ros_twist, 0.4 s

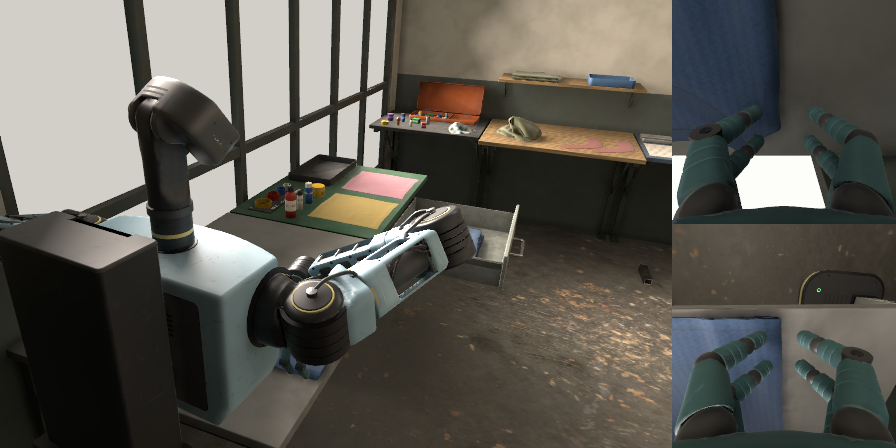R 313 -68 779, 1 0 -100, -100 -9 -1, 29, tips 18 -25 129, 19 21 129, -19 20 129, -19 -21 128. L 258 531 777, -1 0 -100, -100 -8 1, 45, tips 18 31 131, 19 -30 131, -19 -31 131, -19 31 131. Base. Camera -461 -528 1512, 82 41 -40, 46 -89 3

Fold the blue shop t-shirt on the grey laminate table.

right_twist: {linear: {x: 0.040, y: 0.005, z: 0.068}, angular: {x: 0.01, y: 0.01, z: 0.00}}
right_gripper: {position: 0.045}
right_thumb: {thumb_x: 0.000, thumb_y: -0.012, thumb_z: 0.005}
right_index: {index_x: 0.000, index_y: 0.023, index_z: 0.007}
right_middle: {middle_x: 0.000, middle_y: 0.025, middle_z: 0.007}
right_ring: {ring_x: 0.000, ring_y: -0.023, ring_z: 0.007}
left_twist: {linear: {x: 0.042, y: -0.002, z: 0.068}, angular: {x: 0.00, y: 0.00, z: 0.00}}
left_gripper: {position: 0.045}
left_thumb: {thumb_x: 0.000, thumb_y: -0.003, thumb_z: 0.000}
left_index: {index_x: 0.000, index_y: -0.003, index_z: 0.001}
left_middle: {middle_x: 0.000, middle_y: 0.002, middle_z: 0.001}
left_ring: {ring_x: 0.000, ring_y: 0.003, ring_z: 0.001}
cmd_vel: {linear: {x: 0.000, y: 0.000}, angular: {z: 0.000}}
